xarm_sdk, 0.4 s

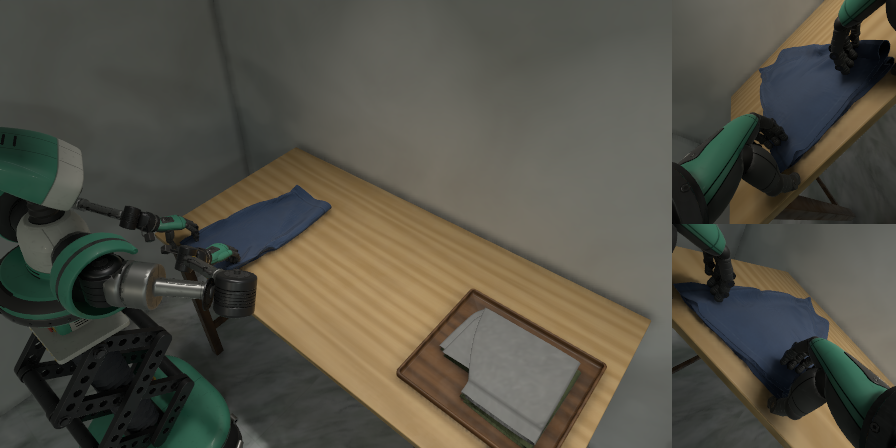R 401 -95 803, 16 4 -99, 95 26 16, 53, tips 15 13 124, 21 81 125, 4 81 125, -12 81 122, -28 84 109. L 397 99 800, 14 -4 -99, -96 25 -15, 53, tips 15 -13 124, 21 -81 125, 4 -81 125, -12 -82 122, -28 -83 109. Base. Camera -117 -1111 1930, 54 51 -67, 65 -75 -5
right.set_servo_cartesian([401.1, -95.0, 803.1, 170.7, 0.2, 105.4])
right.set_gripper_position(472)
right.move_thumb(15.1, 12.8, 124.5)
right.move_index(21.0, 81.1, 125.4)
right.move_middle(4.1, 81.3, 125.4)
right.move_ring(-12.3, 81.4, 121.5)
right.move_little(-27.5, 83.6, 108.7)
left.set_servo_cartesian([396.8, 99.2, 799.7, -171.4, -0.2, -104.6])
left.set_gripper_position(470)
left.move_thumb(14.9, -12.9, 124.2)
left.move_index(20.9, -81.0, 125.5)
left.move_middle(3.8, -81.1, 125.4)
left.move_ring(-12.2, -81.8, 121.8)
left.move_little(-27.6, -83.3, 109.2)
base.move(0.0, 0.0, 0.0)

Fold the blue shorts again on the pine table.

right.set_servo_cartesian([402.0, -94.3, 797.2, 170.8, 0.2, 105.4])
right.set_gripper_position(471)
right.move_thumb(15.2, 12.5, 124.5)
right.move_index(20.3, 80.6, 125.4)
right.move_middle(4.0, 81.1, 125.3)
right.move_ring(-12.3, 81.3, 121.5)
left.set_servo_cartesian([397.1, 99.2, 796.4, -171.4, -0.1, -104.6])
left.set_gripper_position(472)
left.move_thumb(15.3, -12.5, 124.3)
left.move_index(20.9, -81.3, 125.5)
left.move_middle(3.8, -81.2, 125.4)
left.move_ring(-12.2, -81.6, 121.8)
